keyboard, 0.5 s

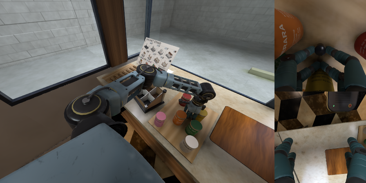R 425 228 -185, 0 100 0, -57 0 82, 112, tips 19 -66 131, 19 66 131, -19 66 131, -19 -66 131. L 330 536 315, 0 100 0, 37 0 93, 18, tips 19 17 130, 19 -17 131, -19 -6 127, -19 6 127. Base. Head 55 45. Camera 562, 0 71 71, 100 0 0

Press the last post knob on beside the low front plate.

L> a4 r79 w1 e1 x15
